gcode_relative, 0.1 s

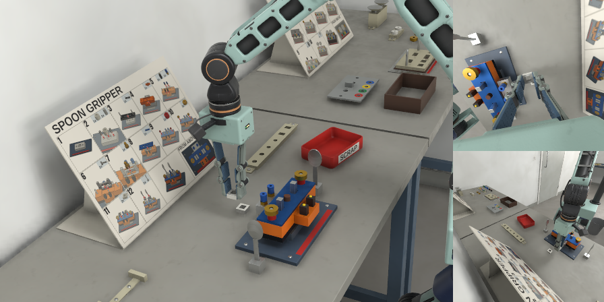R 537 62 90, -2 0 -100, 98 -19 -2, 23. Base. Camera 122 1139 814, 32 -82 -48, -94 -32 -8

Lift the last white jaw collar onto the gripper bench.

G91 G1 X0.8 Y-1.0 Z-14.2 A0.0 B0.0 C0.0 S15.6
